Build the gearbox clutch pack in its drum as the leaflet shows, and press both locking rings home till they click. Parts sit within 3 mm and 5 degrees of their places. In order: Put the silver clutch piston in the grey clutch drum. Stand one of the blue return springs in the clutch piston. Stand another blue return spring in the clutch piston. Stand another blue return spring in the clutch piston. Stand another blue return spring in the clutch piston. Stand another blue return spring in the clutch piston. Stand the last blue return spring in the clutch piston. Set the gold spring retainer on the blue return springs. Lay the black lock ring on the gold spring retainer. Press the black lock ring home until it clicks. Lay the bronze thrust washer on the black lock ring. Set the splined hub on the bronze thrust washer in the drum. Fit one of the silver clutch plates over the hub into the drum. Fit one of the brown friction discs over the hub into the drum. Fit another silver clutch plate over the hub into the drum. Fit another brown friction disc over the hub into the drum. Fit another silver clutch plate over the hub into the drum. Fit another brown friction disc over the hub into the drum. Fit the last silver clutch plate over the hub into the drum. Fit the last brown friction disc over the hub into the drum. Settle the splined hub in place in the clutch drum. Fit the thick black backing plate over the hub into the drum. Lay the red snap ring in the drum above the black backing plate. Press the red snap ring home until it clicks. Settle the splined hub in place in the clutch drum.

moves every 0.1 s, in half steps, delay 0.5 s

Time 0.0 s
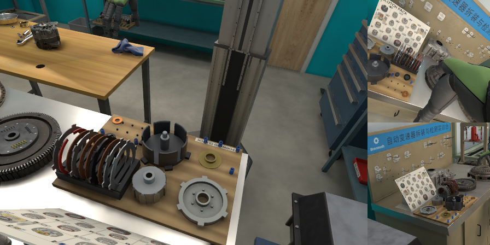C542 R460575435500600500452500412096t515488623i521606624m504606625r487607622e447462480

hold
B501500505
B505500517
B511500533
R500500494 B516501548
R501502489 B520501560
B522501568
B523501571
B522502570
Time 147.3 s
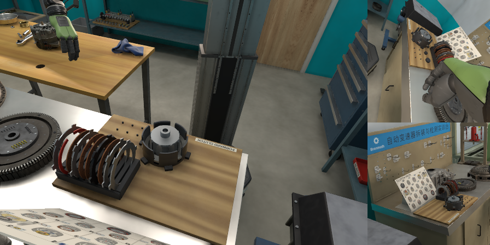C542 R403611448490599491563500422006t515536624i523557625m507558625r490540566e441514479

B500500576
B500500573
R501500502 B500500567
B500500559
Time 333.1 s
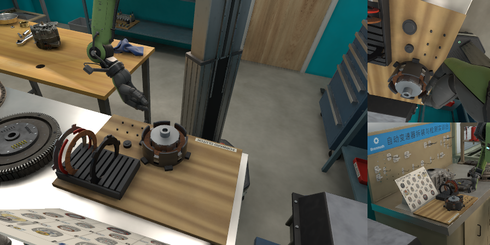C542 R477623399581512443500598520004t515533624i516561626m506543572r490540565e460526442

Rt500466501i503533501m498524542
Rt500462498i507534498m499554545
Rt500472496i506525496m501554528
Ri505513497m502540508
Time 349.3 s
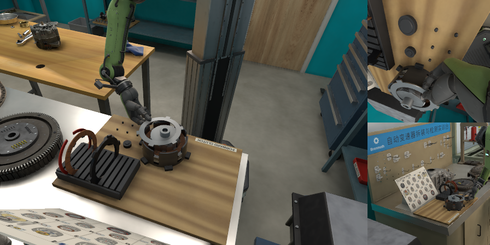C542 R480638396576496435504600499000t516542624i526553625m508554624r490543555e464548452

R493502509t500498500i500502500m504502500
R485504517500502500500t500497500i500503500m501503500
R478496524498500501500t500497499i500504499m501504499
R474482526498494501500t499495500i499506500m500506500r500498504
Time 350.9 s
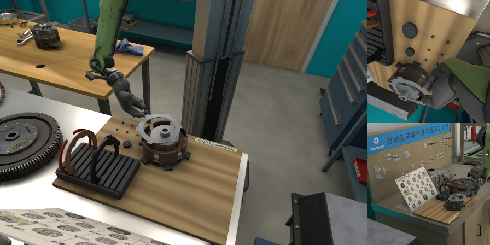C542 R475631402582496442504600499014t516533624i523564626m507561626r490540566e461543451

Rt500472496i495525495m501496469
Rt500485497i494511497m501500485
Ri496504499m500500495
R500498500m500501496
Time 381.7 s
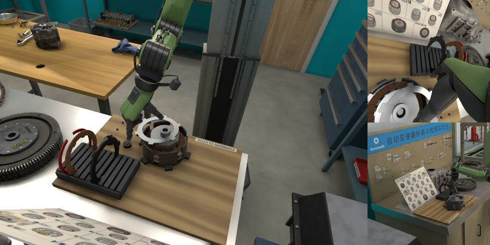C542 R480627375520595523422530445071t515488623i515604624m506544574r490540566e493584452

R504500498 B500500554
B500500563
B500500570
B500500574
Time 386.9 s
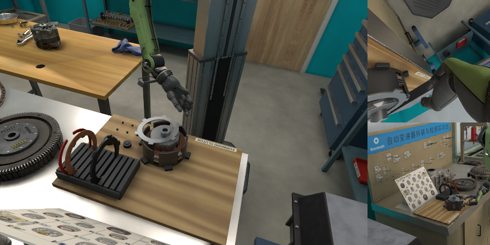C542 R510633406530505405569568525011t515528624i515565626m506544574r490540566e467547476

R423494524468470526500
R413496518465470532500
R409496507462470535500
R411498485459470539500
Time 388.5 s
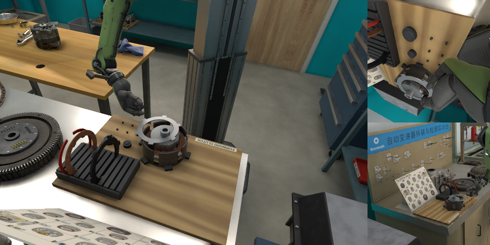C542 R473631403575487436509599490011t515528624i515565626m506544574r490540566e461547458

R501518497505506504500
R501518497505508504500
R501520497503508505500
R503518494503506505500
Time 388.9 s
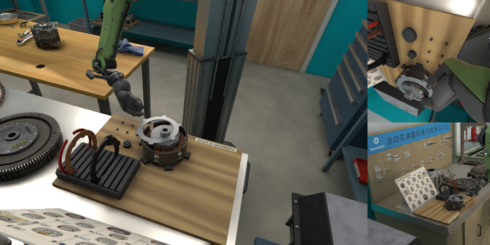C542 R472632403575488435509599491011t515528624i515565626m506544574r490540566e461547458

R508516489502506504500
R514512484503506501500
R516506483
R516502483
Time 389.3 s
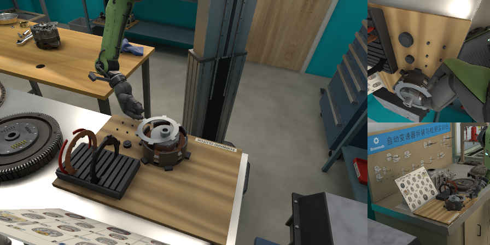C542 R472635402572492431505600494011t515528624i515565626m506544574r490540566e462549459

R517500485
R514500488
R508500494
hold
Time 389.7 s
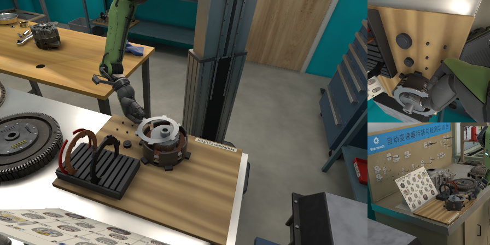C542 R474639400569494428503600495011t515528624i515565626m506544574r490540566e464551459

hold
hold
hold
hold
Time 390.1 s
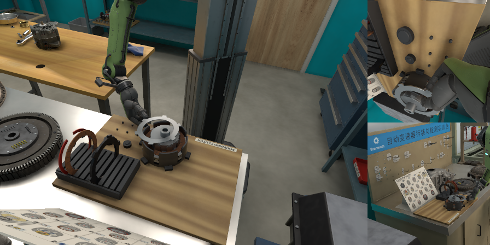C542 R477639397569494428503600495011t515528624i515565626m506544574r490540566e463551459

hold
R502500499
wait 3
Rt500505500i500495500
hold
Rt500505500i501494500
Rt500504500i501494500
Rt500504500i501494500
Rt500504500i501494500
Rt500504500i501494499
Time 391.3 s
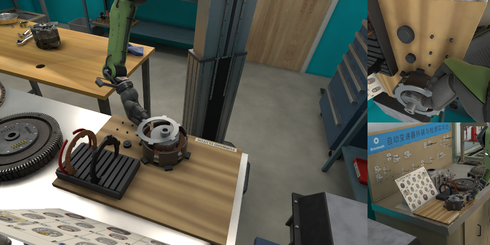C542 R477639396569494428503600495008t515530624i515563626m506544574r490540566e463551459

Rt499504500
Rt500505500i500499500
Rt500503499i500496499
Rt501506498i501491497m500500498r500500498
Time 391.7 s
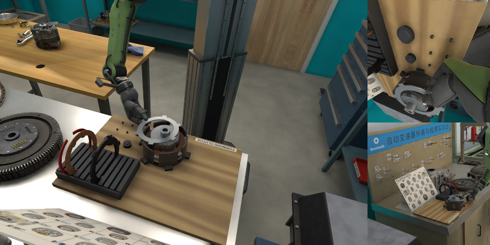C542 R477639396569494428503600495000t515535624i516556626m506544574r490540566e463551459

Rt501509496i502487495m500500497r500500497
Rm500500497r500500497
R503496501500500496500t502516494i503484493m500500497r500500497
R509492500503502489500t502521491i504479490m500500497r500500497
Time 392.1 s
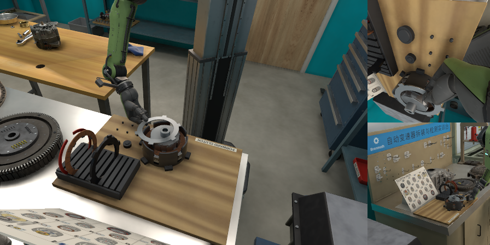C542 R477639396569494428503600495000t515539625i517554626m506544574r490540566e463551459

R514490497508504485500t502522491m500500497r500500497
R515490494507506483500i504479490m500500497r500500497
R515492490504504487500m500500497r500501497
R517498485502502495500t503522491m500500497
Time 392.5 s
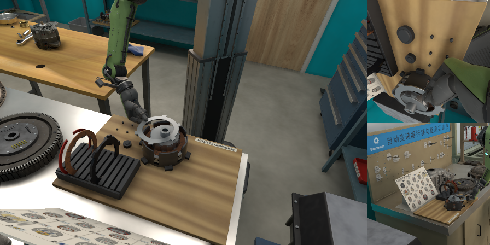C542 R477639396569494428503600495000t515538624i517551625m506544571r490540563e463551459

R518500482
R515500485500502500500m500500497r500501498
R511500490
R508500494
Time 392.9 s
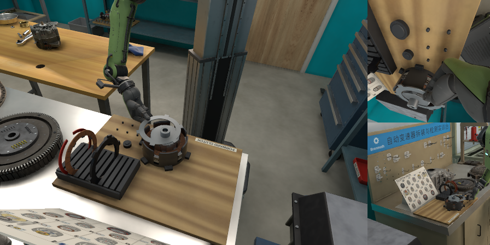C542 R480637396565490425514599499000t515539624i517551625m506544567r490540559e463550459

R508500494m500501499r500501499
R507502492
R504502495501502502500
R501504502504502503500
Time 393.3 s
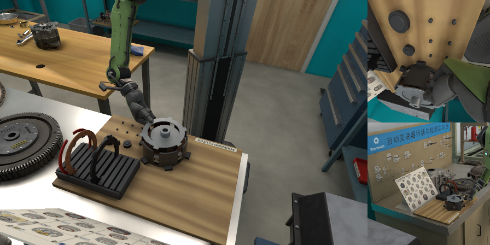C542 R483637392564490424515599500000t515539624i517551625m506544564r490542557e463551458

R497504504505500504500
R496502502502500504500
hold
hold
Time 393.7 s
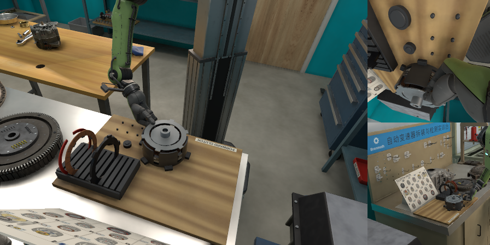C542 R484637391564490424515599500000t515539624i517551625m506545563r490543555e463551458

hold
R503502501499502498500
R503502501498502496500
R503502501498502496500
R503502501498502496500
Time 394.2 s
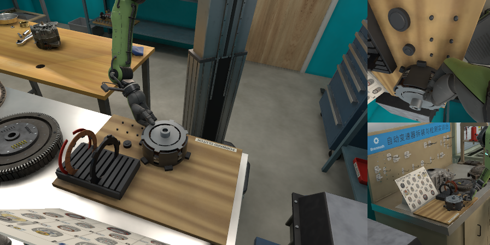C542 R484638391564493423513599502000t515539624i517551625m506545563r490543555e463550458

R503502501
Rt505522490
hold
hold
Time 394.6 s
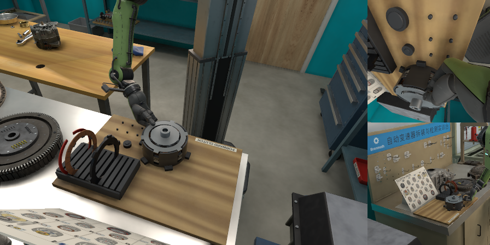C542 R484638391563492423514599501000t515539624i517551625m506545563r490543555e464551458

R498500496510500506500
R497500495519500515500
R497498495524500519500
R497498499524500521500
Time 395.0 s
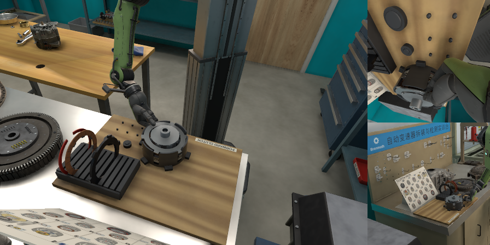C542 R485639391562491422515599500000t514539624i517551625m506545563r490543555e464552459

R499496503523500522500
R502496504521500518500
R502496504513500511500
R502498504
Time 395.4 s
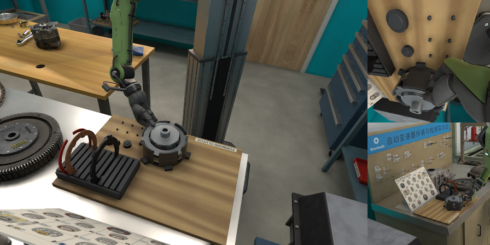C542 R484639390562502422508599509000t515539624i517551625m506545563r490543555e462548458

hold
hold
R497498504499498498500t503516494i503484493
R496496505499496498500t501506498i501494498
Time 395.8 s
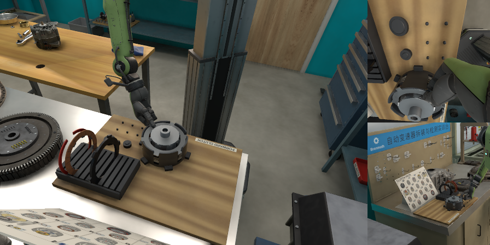C542 R484639391560523424494597525000t515540623i517551625m506545563r490543555e456538453

R493494508500494500500t500499500i500501500
R489494510500494500500t500498500i500502500
R487498514t500497500i500503500
R485500515499498498500t500496500i499503500
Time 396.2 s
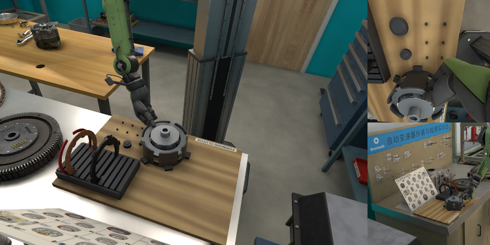C542 R484639391560524424494597525000t515540624i517551625m506545563r490543555e455537452

R484498517499496498500t500496500i499507499m500499505r500498505
R484492517498492496500i499506499m500499504r500499505
R488480511495486491500i499505499m500499508r500499505
R488470506493482486500i499502500m500500504r500499506
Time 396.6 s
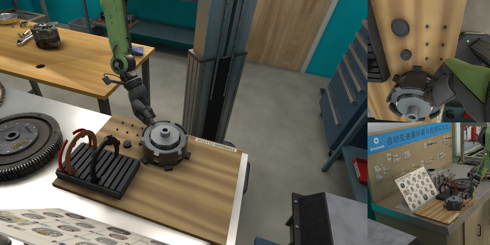C542 R483638393564523427493597525000t515537624i516555626m506545563r490543555e454535452

R489460506491478482500t500499501i500500501m500501504
R489454506488476481500m500500502r500499504
R489454506488478481500i500498500m500500502
R490458507491482482500m500500502
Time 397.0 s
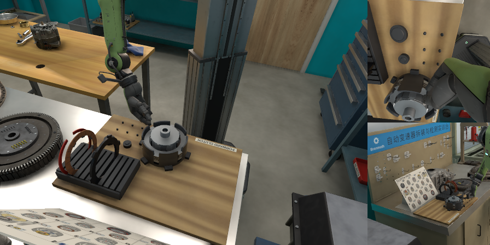C542 R480637396567521429495597524004t515534624i516561625m506544567r490541560e454535452

R494472505494490489500m500500502
hold
Rm500500501
R503500501500500500500
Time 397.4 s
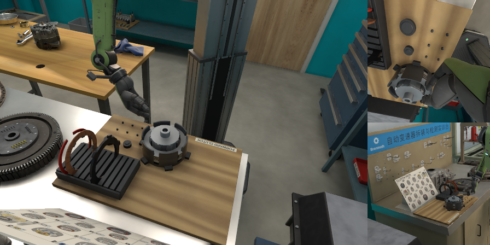C542 R477627398581505442505599516005t515532625i515562626m506544572r490540566e453532448

Ri500501500
Rt500496501i500507502m499500505
Rt500482502i499521503m499503521
Rt500467501i505534501m498523542
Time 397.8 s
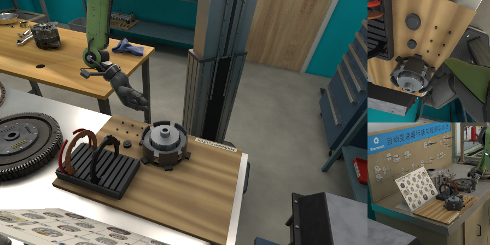C542 R477623399584500445509599514005t515532625i515561625m506544574r490540566e452531447

Rt500462497i505534497m498555544
R500500500t501472496i506524496m501553528
Ri505512497m502539508
Rm502517500
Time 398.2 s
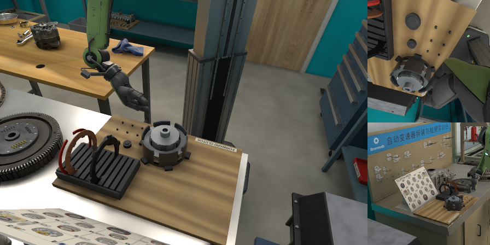C542 R477623399584500445509599514009t515530625i515565627m506543577r490540566e452531447

hold
hold
hold
R500492500e500492500
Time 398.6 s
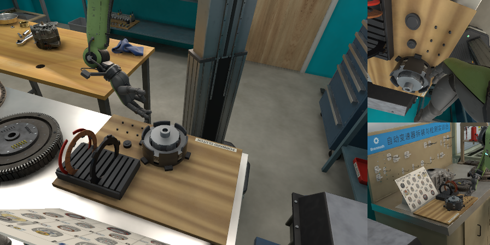C542 R477623399584500445509599514093t515491624i521603625m505595626r490540566e452531447

R500478500e500478500
R500464500e500464500
R503462501e500462500
R503472501e500472500
hold
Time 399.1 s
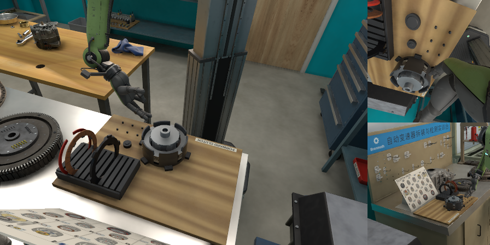C542 R477623399584500445509599514096t516488623i524606624m506606625r490540566e452531447

hold
hold
hold
hold
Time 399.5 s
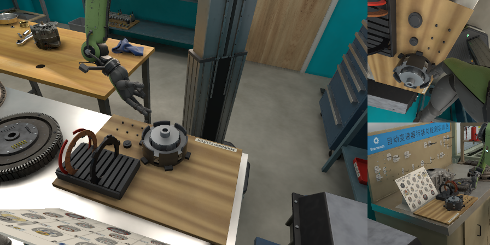C542 R477617399584500445509599514096t516488623i524606624m506606625r490540566e452525447

hold
hold
hold
hold
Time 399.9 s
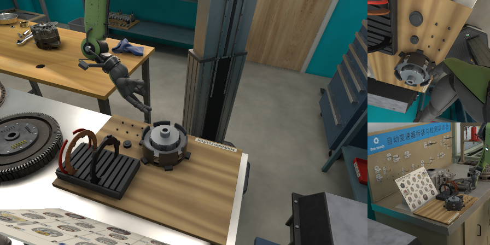C542 R477616399584500445509599514096t516488623i524606624m506606625r490540566e452523447

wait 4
R488502495510512493500t499512501i500492501m500492500
R476506488521526484500t499517501i500488501m500488500
R466506486533534481500i500489500m500488500
R461506486541536479500t500512500i500494499m500488500
R460504487544538477500t500515500i500492499m500488500
R461502486546538476500t500515500i500489500m500488500
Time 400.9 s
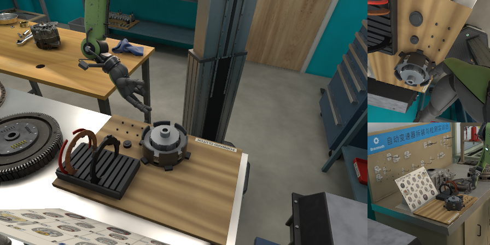C542 R476616398582500443511598516096t515491624i524603625m506604625r490540566e452524447

R461502486547536478500t500513500i500489500m500488500
R461500486545536479500t500510500i500489500m500488500
R461500486544538480500t500508500i500488500m500488500
R463498485544538480500t500508500i500488500m500488500
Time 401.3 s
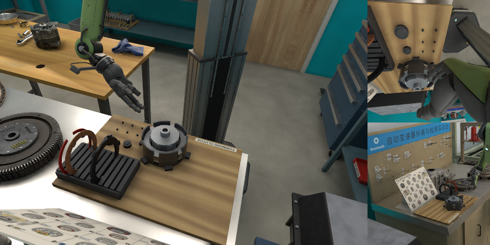C542 R468617395567506426530589534068t515507624i523592626m506590625r490540566e453526447

R463498485544538481500t500509500i500487500m500488500
R464496487544538481500t500509500i500487500m500489500
R466494486543538482500t501504499i500496499m500497499
R465494484543540482500t500501500i500496500m500497500
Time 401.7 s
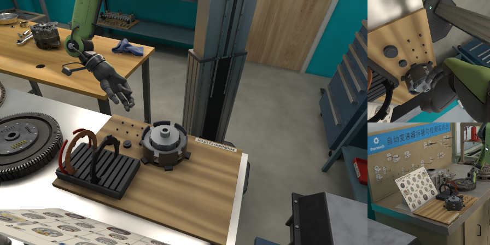C542 R458618391545526415558565550034t515524624i523575626m506573625r490540566e453525443

R465492484543540482500t500503499i500497499m500497499
R468490485541540483500t501512497i499492498m500493498r500501498
R468490485541542483500t500501500i500498500m500499500r500500501
R468488485540542486500t501506498i500496499m500497499r500500499
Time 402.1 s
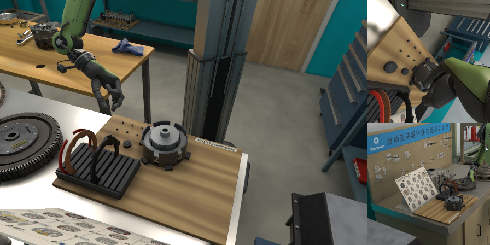C542 R450618389529546416576542549012t515533624i524561626m506560626r490540566e452524440

R469486487540542486500t499494502i501503501m500502501r500500501
R469486487540544486500t500496502i500502501m500502501
R470484486539546489500
R470484486537546490500
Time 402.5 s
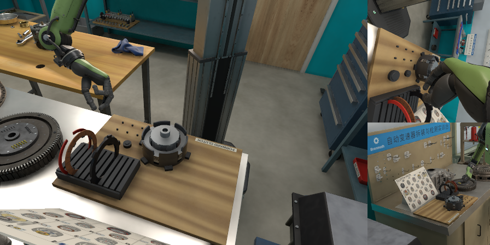C542 R443618386513568427593518533001t516540623i523556624m506556624r490541565e452523436

R473482487537546490500
R474480489536548491500
R477482490532542492500
R481484494527534495500
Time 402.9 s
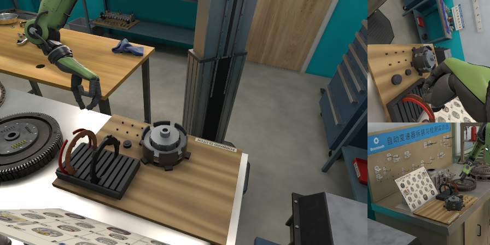C542 R434615383499588452600501501008t515535625i524558626m506558625r490540566e452520430

R491490496514520497500
hold
R500500500
hold
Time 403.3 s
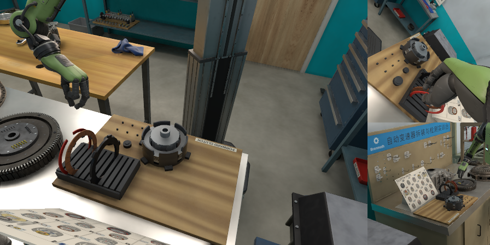C542 R428611382494597477595499468008t515535625i523558626m506558625r490540566e452518426

B500500502
B500500511
B500500528
R503500496 B500500541
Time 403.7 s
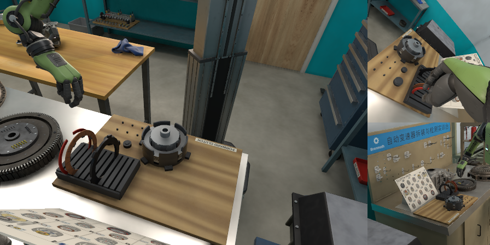C542 R427610381493599484591500459008t515535625i523558626m506558625r490540566e452517425

R505500496 B500500541
B500500528
hold
R496500506
hold
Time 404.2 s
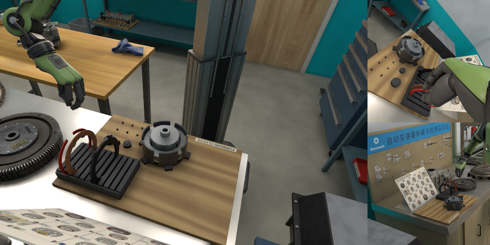C542 R430610377494598484593499463008t515535625i523558626m506558625r490540566e454517421

hold
hold
hold
R504516499493500503500
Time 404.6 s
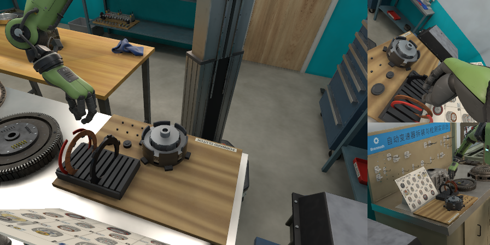C542 R440610365495599484596500471008t515535625i523558626m506558625r490541566e460517412

R504532499485502506500
R504536499481502505500
R503532497481500505500
R503528497483500506500
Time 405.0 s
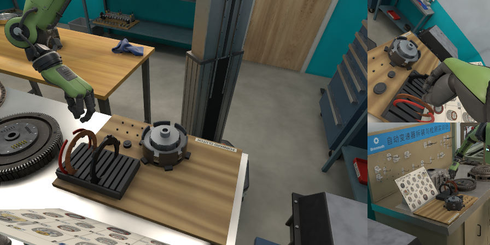C542 R439610366495598483596500471008t515535625i523558626m506558625r490541566e459517412

R503524497487500505500
R505518496491500504500
R505514496493500503500
R504514494491500504500
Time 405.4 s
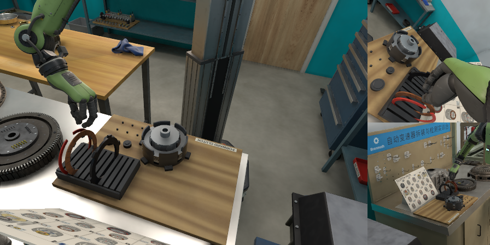C542 R440616365492596473595500470008t515535625i523558626m506558625r490541566e459522417

R503516497491500504500
R502512499494500502500
R502504499
hold
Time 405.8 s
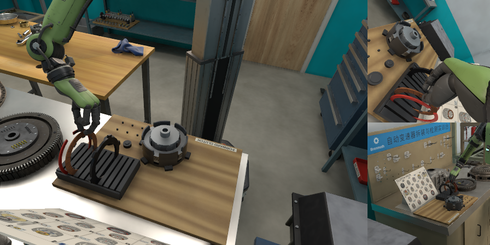C542 R440621364489593465595500470008t515535625i523558626m506558625r490541566e460525419

R500500500500500500500
Rt500506500i500495500m500496500
Rt500507500i500494500m500495500
Rt500507500i500493500m500495500
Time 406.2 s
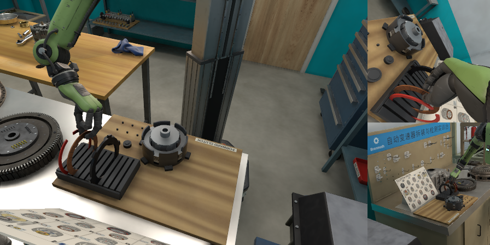C542 R441624363487591460595500470008t515535625i523558626m506558625r490541566e461528420

Rt500504499i500497499m500499500
Rt500508497i499497498m500498498
Rt501512495i499495497m500496497r500500497
Rt502515495i499496498
R500496500t502517494i499496497m500496498r500500497
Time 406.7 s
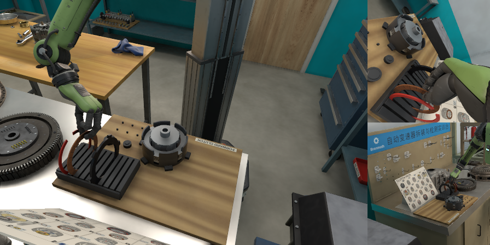C542 R441624363487590460595500470002t515538625i524555626m506555625r490541566e461528420

R497484499506500498500t503524490i498492496m499493497r500500497
R496470495511500496500t503525489i498490494m499492496
R495460491515500494500t503525490i497488495m499490496r500500497
R495456491519500495500t503523490i497487494r500501497
